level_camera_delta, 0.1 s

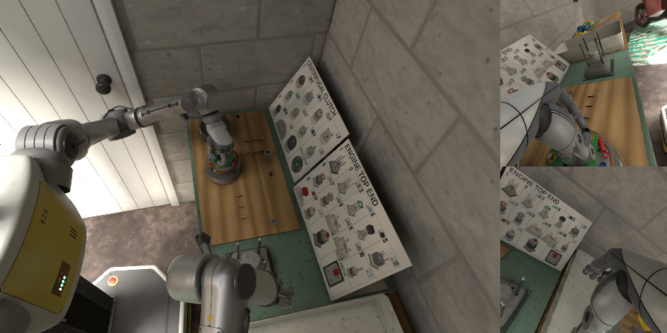R 31 730 168, 0 100 0, 100 0 7, 104, tips 9 -10 133, 25 112 135, 7 113 135, -11 113 131. L -97 917 665, -12 98 -15, -66 3 75, 0, tips 18 -38 122, 19 -62 124, 7 -48 69, -11 -46 62. Base. Camera 1041, 2 82 57, 100 -2 0

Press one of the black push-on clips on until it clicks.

R500500500500500500500 L500501499500500500499t501494498i501506497m500500500r500500500 B500500500
